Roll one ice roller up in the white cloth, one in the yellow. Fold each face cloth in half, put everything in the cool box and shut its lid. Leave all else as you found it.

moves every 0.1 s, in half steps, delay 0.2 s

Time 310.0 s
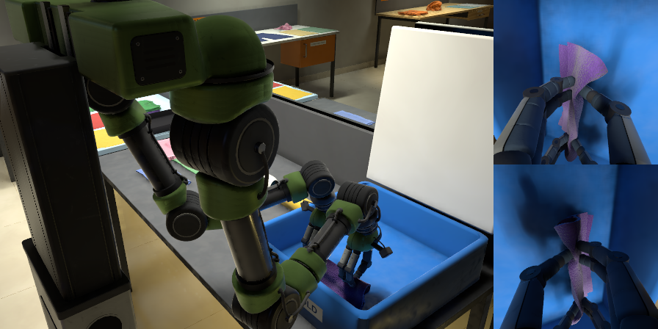C525 R568689479477596483424471442004t500489645i512509647m488510646e511650415 L548689506476596483576529557003t500511645i512491647m488491646e463647493

R519520515 L517520514
R519518515 L517518514
R517518514 L517518514
R516516512501500498500 L517516514501500498500
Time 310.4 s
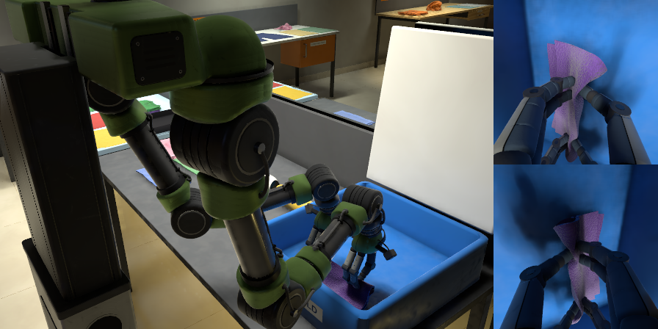C525 R571693482476596482424471442004t500489645i512509647m488510646e514649418 L551693509476596483577529557003t500511645i512491647m488491646e466645494

R516514512503500495500 L517514514502500497500
R514514511504500493500 L515512514504500493500
R514512511505500492500 L513512513505500492500
R512510510505500492500 L512512510505500492500
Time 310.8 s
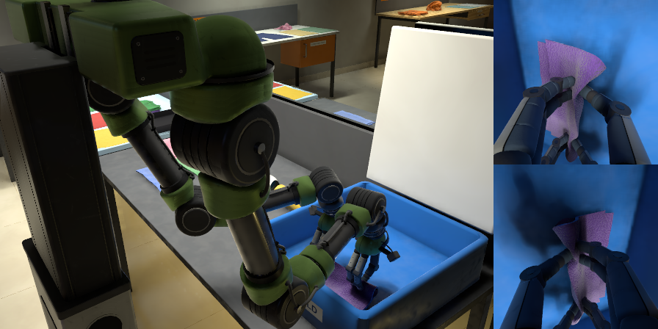C525 R574696484477596483423472442004t500489645i512509647m488510646e516648420 L554696511477596483577529557003t500511645i512491647m488491646e468644495

R511510509505500492500 L511510509505500492500
R509508508505500492500 L509508508507500493500
R507506504 L506504506
R503502502 L503502502503500495500
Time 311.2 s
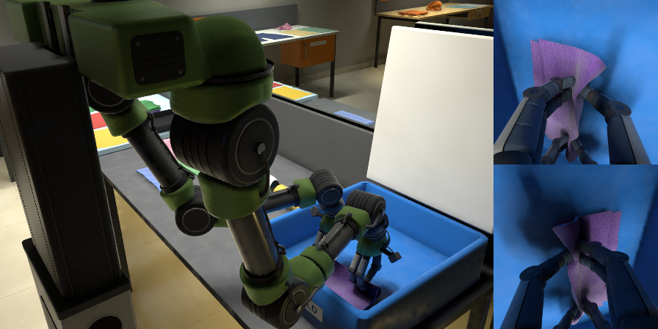C525 R577698486482597486422477441004t500488645i512509647m488510646e515649420 L557698513481597486578523558003t500511645i512491646m488491646e468644495

L500500500
hold
hold
R500500500503500499500t500525487i500481491m500482492 L499500502t500475486m500519491
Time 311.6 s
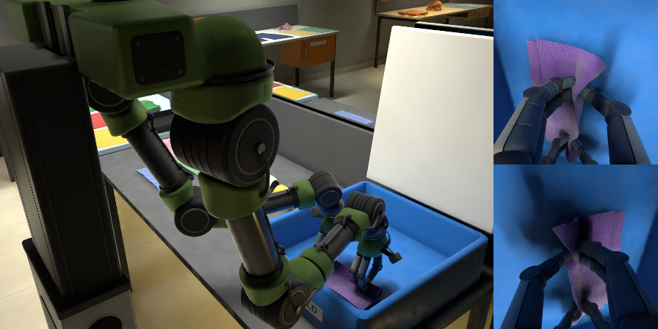C525 R578698487483598487422479441004t500488645i512509646m488510646e515649419 L558698513483598488578521558003t500511645i512491646m488491646e468645495

R502502501t500515491i500490494m500490495 L501502503t500485491i500511494m500510494
R502502501504502498500t500496498i500507499m500507500 L501502503501500498500t500504498i500493499m500493499
R503502502t500483500i500519500m500519501 L502502501502500497500t500518500i500480500m500481500
R502500504502502497500t500480501i500521501m500520501 L502502501t500520501i500478501m500479501
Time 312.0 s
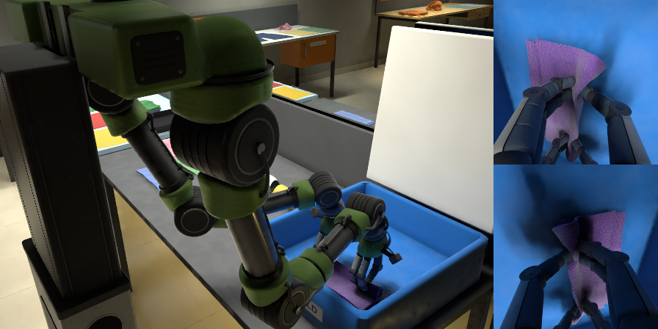C525 R578699487484598488422480441005t500488645i512510646m488510646e515649419 L558699514484598488578521559003t500512645i512491646m488491646e468645495

R502500504502500497500t500481501i500518501m500517501 L503500502503500495500t500518501i500481501m500482501
R502500504503500495500t500492500i500508500m500507500 L502500504t500508500i500492500m500492500
R502500504t500499500i500502500 L504498505505498496500t500502500i500498500
R504498505503500495500m500499500 L504498505t500499500
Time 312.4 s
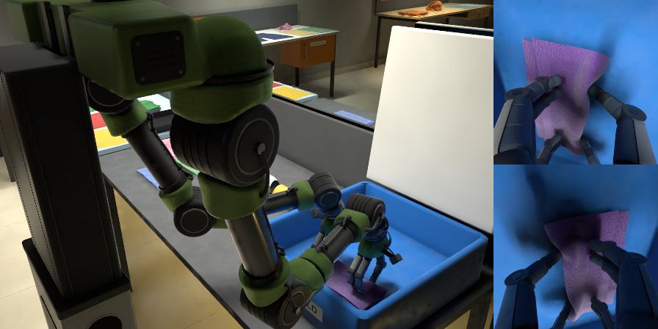C525 R579699487485598489421482441045t500468645i512530647m488530647e515649419 L558699514486598489579518559044t500531645i512470647m488471647e467645495

R504496505503500495500i500499500 L505496503505500496500i500501500m500501500
R507494504503500495500 L507496504503500495500
R505494503503500495500 L507494504503500495500
R505494503503500495500 L504494505503500495500
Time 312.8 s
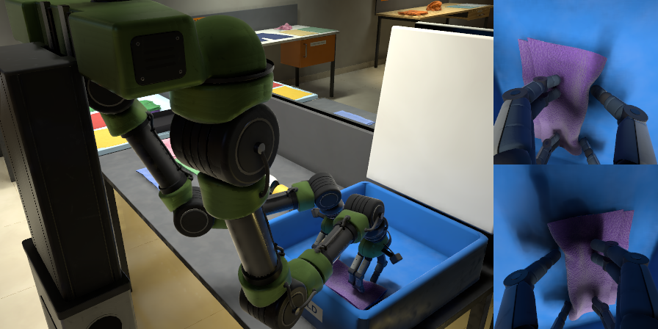C525 R579699488488599491421485441044t500469645i512530647m488530647e515649419 L559699515487599491579516560044t500531645i512470647m488470646e467645494

R505494503503500495500 L502492504503500495500
R503490502503500495500 L502490504504500493500
R502486501503500495500 L502486501
R499480502506500494500 L502480501503500495500
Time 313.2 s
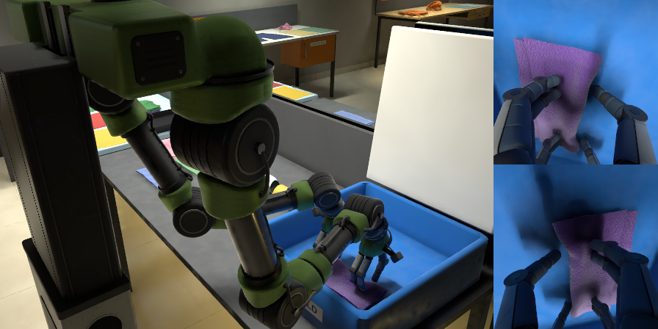C525 R581698489490599493420488441044t500469645i512530647m488530647e514649418 L560698516490599493579512560044t500531645i512470647m488470646e467645494

R499474502 L500474500503500495500
R499466502506500494500 L499468502504500493500
R500460500503500495500 L499462502
R500456500504500493500 L499456502505500496500
